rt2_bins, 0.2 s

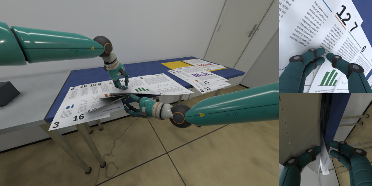R 517 60 756, 54 80 -26, -13 -22 -97, 18, tips 0 -18 146, 12 17 147, -12 17 147. L 657 81 770, 35 -24 -90, 76 -49 43, 2, tips 0 10 145, 12 -9 146, -12 -9 147. Base. Head 0 35. Camera 196 0 1040, 82 0 -57, 0 -100 0

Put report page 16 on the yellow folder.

0 121 139 127 128 128 128 220 128 128 128 128 128 128 128 128 128 128 128 128 128 128 128 246 128 128 128 128 127 129 128 127 128 128 128 128 128 128
